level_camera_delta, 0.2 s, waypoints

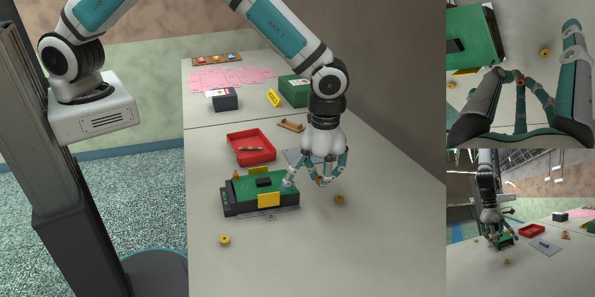R 199 452 561, 1 100 0, 59 -1 -81, 11, tips 0 -12 146, 96 -31 142, 8 11 146, -8 12 146, -94 -31 144. Base. Camera 555, -5 52 85, 100 9 0

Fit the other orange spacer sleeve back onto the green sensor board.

R465481510501510502489t500510494i498501501m495492495r504491495l500500500 B500500500
